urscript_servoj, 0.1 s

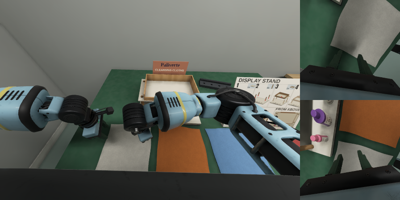R joints 97 5 -94 108 -115 100 -12, 374 26 907, 22 -13 -97, -89 -42 -15, 46. L joints 121 58 -121 132 77 -62 -3, 370 226 906, 9 -12 -99, -98 -21 -6, 47. Torso joints 458. Base. Camera 161 2 1373, 67 1 -74, 2 -100 0
servoj([1.6988, 0.0886, -1.6417, 1.8856, -1.9988, 1.7379, -0.2034]) # right
rq_move(148) # right
servoj([2.1181, 1.0070, -2.1051, 2.2974, 1.3419, -1.0877, -0.0497]) # left
rq_move(146) # left
set_torso([0.458])
set_base([0.000, 0.000, 0.0000])

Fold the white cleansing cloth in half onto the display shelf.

servoj([1.6484, 0.1041, -1.6044, 1.8803, -1.9730, 1.7224, -0.0967]) # right
servoj([2.1123, 0.9846, -2.1206, 2.3005, 1.3477, -1.1178, -0.0999]) # left
